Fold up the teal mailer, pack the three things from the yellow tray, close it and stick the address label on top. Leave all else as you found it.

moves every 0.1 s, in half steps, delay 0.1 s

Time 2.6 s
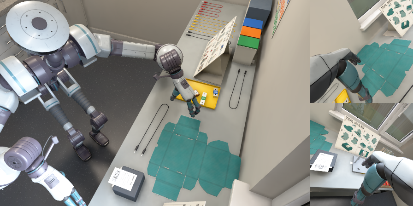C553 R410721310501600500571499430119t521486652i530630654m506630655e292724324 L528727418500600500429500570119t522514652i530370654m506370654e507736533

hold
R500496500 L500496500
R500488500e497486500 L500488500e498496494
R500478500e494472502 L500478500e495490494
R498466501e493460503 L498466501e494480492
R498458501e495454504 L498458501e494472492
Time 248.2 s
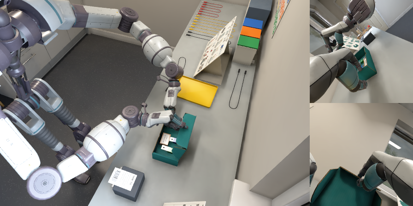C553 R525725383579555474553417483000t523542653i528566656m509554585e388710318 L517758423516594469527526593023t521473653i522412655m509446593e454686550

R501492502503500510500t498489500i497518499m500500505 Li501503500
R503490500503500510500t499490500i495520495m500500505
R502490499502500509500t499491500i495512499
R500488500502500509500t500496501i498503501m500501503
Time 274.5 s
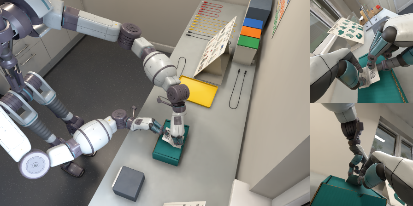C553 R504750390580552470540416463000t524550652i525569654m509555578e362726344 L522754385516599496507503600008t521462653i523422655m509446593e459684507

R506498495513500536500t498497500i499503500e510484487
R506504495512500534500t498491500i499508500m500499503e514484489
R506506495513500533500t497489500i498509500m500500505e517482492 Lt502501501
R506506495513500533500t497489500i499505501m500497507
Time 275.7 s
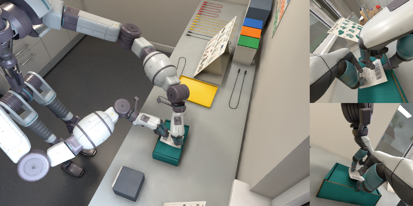C553 R502752390550584481570448451009t521537653i524578655m509554592e367720340 L522754385516599496507503600008t522462653i523422655m509446593e459684507

R498502501
hold
Lt500501500
hold
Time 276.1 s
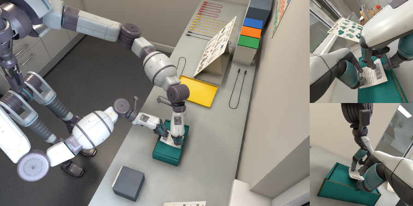C553 R502752390550585481570448451007t521538653i524578655m509554593e366720340 L522754385516599496507503600008t522462653i523422655m509446593e459684507

R488500504500500497500
R466500515497500490500e478510492
R452512523493500482500t500503500i500497500
R455528523490500475500t500505500i500496500
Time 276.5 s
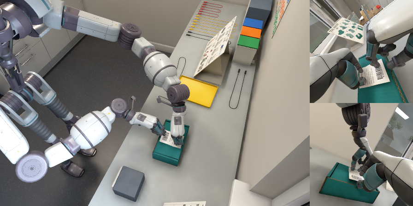C553 R497751392554582480568444452007t521539653i524577655m509554593e364721340 L522754386516599496507503600008t522462653i523422655m509446593e459684507

R459548522488500472500t500502500i500498500
R463556522488500469500t501504499i501497499m500500499e463536522
R474556518489500470500t500501500i500499500m499500500e475530523 L503508500500494500500
R489548509493500478500t500501500i500499500m499500500 L504508499503482500500t500502500
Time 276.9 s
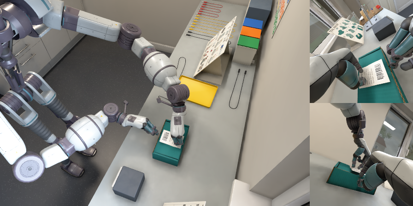C553 R490760397568568474555429457000t521543653i524573654m509554593e356728342 L522754385516599496507502600008t522462653i523422655m509446593e459685507

R506542501496500488500t500504499i500496499m500500498 L506508498506472501500
R519536495t501508498i501492498m501499496 L506508498508468501500e507480497
R521526494499500498500t500499500i500501500m501500501 L497508502507478499500t500500501
R512514496t500501500i500501500m500500501 L482508509504496499500t500499500i500498501
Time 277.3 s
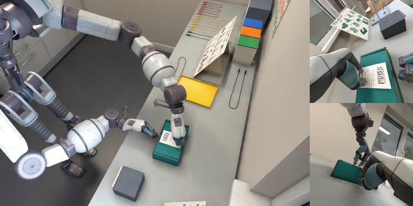C553 R491767396573562472549423459000t522548652i525568653m509554590e355732346 L522754385515599503489498599009t521464653i524423654m509446593e460682507

Rt499496501i499504501m500501503 L468508515503512500500i500498501
Ri500502501 L460508517501520502500
Rm500500501 L460508517501522502500
Ri500502501 L460508517501520502500
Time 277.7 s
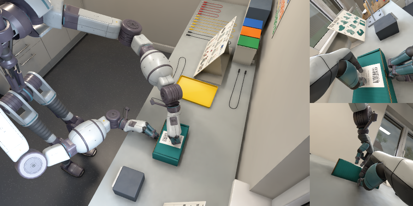C553 R492768396574562472549423459000t521545653i524571654m509555593e355732347 L517754388516599503496498600009t521463653i523421655m509446593e460682511

L460508517501520502500
Ri499502501 L460506517501520502500
Ri499503501 L461506516501520502500
L461504516501522502500e499496518
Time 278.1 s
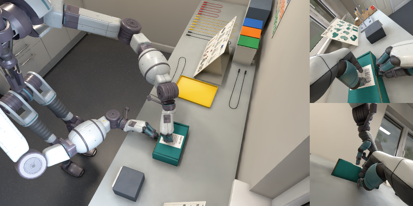C553 R492768396574562472549423459000t521544653i524571655m509554593e355732347 L509755390517599500510498599009t521463653i523421655m509446593e459683517

Ri499504501 L470504514501518502500
L483504508i500501500
L494502502501502502500
Ri499505501
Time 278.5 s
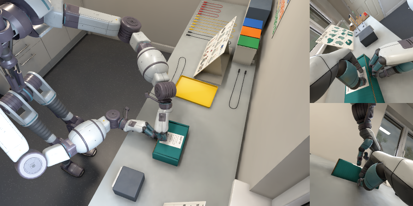C553 R492768396574562472549423459000t521544653i524571655m509554593e355732347 L504755392516599499519498598009t521463653i523421655m509446593e459682520

Li500501499
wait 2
Ri499505501 Li500499500
L499502498
hold
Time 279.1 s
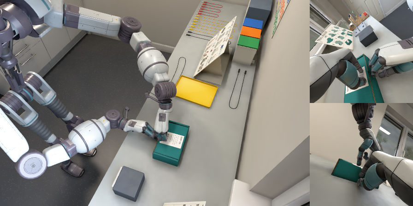C553 R492768396574562472549423459000t521544653i524572655m509554593e355732347 L504755393516599500519497598008t521463653i523422654m509446593e459682520

Ri499504501
hold
Li500499501
L503500498
L519490492500496500500
L542482485498494501500
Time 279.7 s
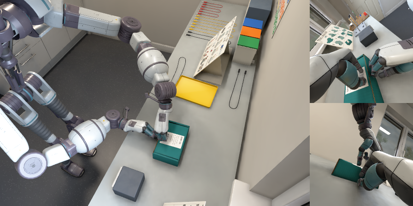C553 R492768396574562472549423459000t521544653i524573655m509554593e355732347 L504755392516599499519497598008t521463653i524422655m509446593e459682519

Ri499503501 L559482478498494501500
L567494475
L566504473
L562508476
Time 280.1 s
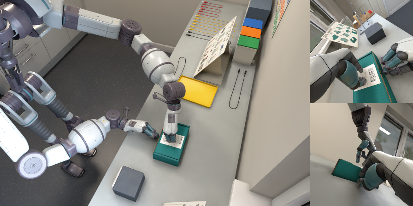C553 R492768396574562472549423459000t521544653i524574656m509554593e355732347 L516752388515599499516498599009t521463653i524421655m509446593e460682512

Ri499502500 L545516482
Ri499501500 L525522490
L498516501e500500503
L477512513
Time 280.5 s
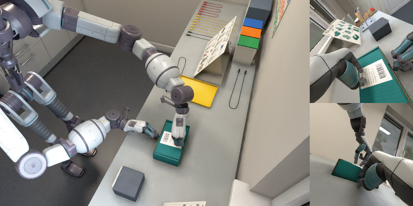C553 R492768396574562472549423459000t521544653i524574655m509554593e355732347 L523754384515599499516499599008t521463653i524423655m509446593e460683502

L464512519
Ri499500500 L458512518
Ri500499500 L457512519
L457512519
